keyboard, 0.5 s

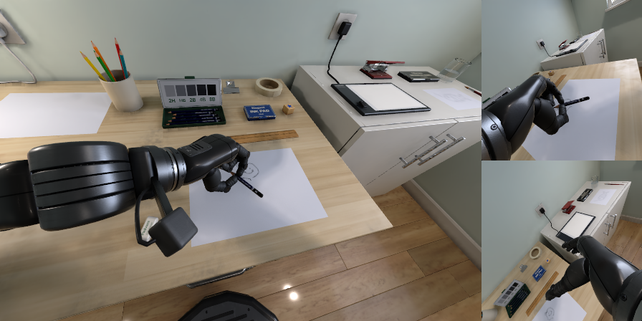R 314 -45 240, -63 59 49, 73 26 63, 96, tips 15 -12 123, 21 106 124, 4 106 125, -13 107 122, -28 104 102. L 23 276 175, 46 88 13, -52 39 -76, 0, tips 17 -35 107, 19 -53 108, 6 -44 67, -9 -41 60, -21 -40 54. Camera 341, 8 79 61, 99 -10 0

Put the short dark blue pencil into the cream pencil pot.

L> a69 r35 w63 i30 e5 j5 thumb 1 -2 0 index 0 1 0 middle 0 -1 -3 ring -1 -1 -3 little 0 0 -2
